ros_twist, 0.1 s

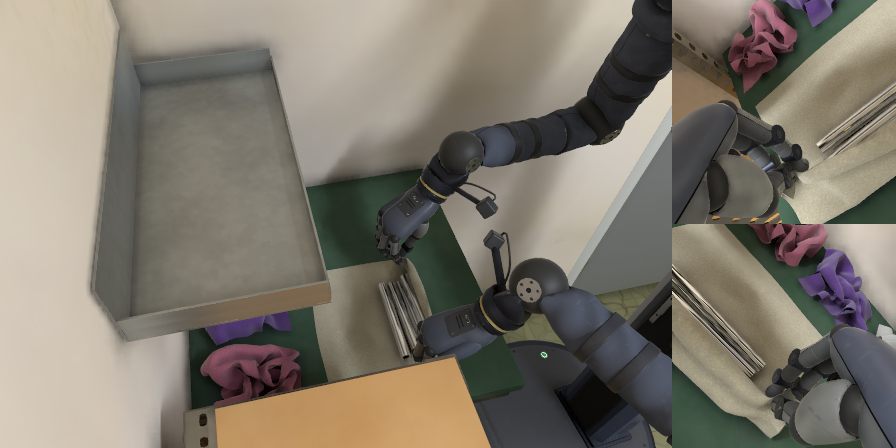R 438 -222 58, -1 0 -100, 98 19 -1, 0, tips 15 48 121, 23 55 125, 3 55 125, -12 52 121, -28 54 109. L 459 -18 64, -1 1 -100, -99 15 1, 0, tips 17 -54 119, 29 -54 125, 5 -52 124, -12 -50 122, -28 -52 109. Camera 713 286 818, -18 -62 -76, -96 28 -1

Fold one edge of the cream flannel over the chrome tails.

right_twist: {linear: {x: 0.028, y: -0.009, z: -0.003}, angular: {x: 0.00, y: 0.00, z: 0.00}}
right_gripper: {position: 0.000}
right_thumb: {thumb_x: 0.000, thumb_y: 0.000, thumb_z: 0.000}
right_index: {index_x: 0.000, index_y: 0.000, index_z: 0.000}
right_middle: {middle_x: 0.000, middle_y: 0.000, middle_z: 0.000}
right_ring: {ring_x: 0.000, ring_y: 0.000, ring_z: 0.000}
right_little: {little_x: 0.000, little_y: 0.000, little_z: 0.000}
left_twist: {linear: {x: 0.028, y: -0.018, z: -0.008}, angular: {x: 0.00, y: 0.00, z: 0.00}}
left_gripper: {position: 0.000}
left_thumb: {thumb_x: 0.000, thumb_y: 0.000, thumb_z: 0.000}
left_index: {index_x: 0.000, index_y: 0.000, index_z: 0.000}
left_middle: {middle_x: 0.000, middle_y: 0.000, middle_z: 0.000}
left_ring: {ring_x: 0.000, ring_y: 0.000, ring_z: 0.000}
left_little: {little_x: 0.000, little_y: 0.000, little_z: 0.000}
